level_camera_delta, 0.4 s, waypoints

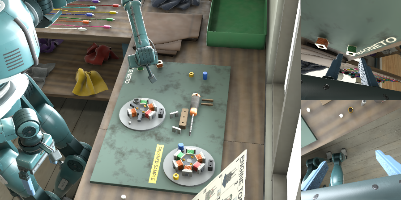R -361 1094 911, 0 100 0, -38 0 -93, 110. L -100 1236 1591, -13 71 69, -98 1 -20, 38. Base. Camera 1301, -3 67 74, 100 5 0

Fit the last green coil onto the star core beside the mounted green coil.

R500500500 L496526520501501501500 B500500500
